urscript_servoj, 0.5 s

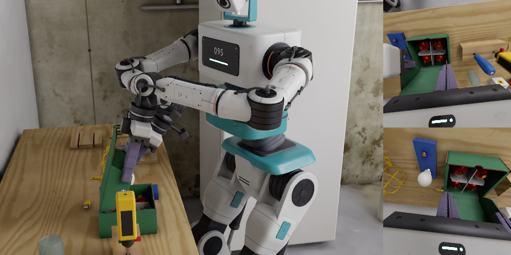R joints 77 0 -94 92 -136 102 115, 494 16 121, 53 -23 -81, 41 91 1, 2. L joints 81 38 -79 98 74 -84 39, 541 147 174, 25 -10 -96, 33 94 -1, 2. Torso joints 324. Base. Camera 1025 1291 744, -49 -81 -33, -86 52 -1
servoj([1.3398, 0.0083, -1.6471, 1.6128, -2.3672, 1.7763, 2.0118]) # right
rq_move(251) # right
servoj([1.4105, 0.6638, -1.3722, 1.7045, 1.2934, -1.4657, 0.6868]) # left
rq_move(251) # left
set_torso([0.324])
set_base([0.000, 0.000, 0.0000])

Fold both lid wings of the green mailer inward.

servoj([1.4118, -0.1227, -1.9503, 1.6290, -2.4402, 1.7786, 2.2669]) # right
rq_move(255) # right
servoj([1.2814, 0.8789, -1.3957, 2.0285, 1.0195, -1.2316, 0.8253]) # left
rq_move(220) # left
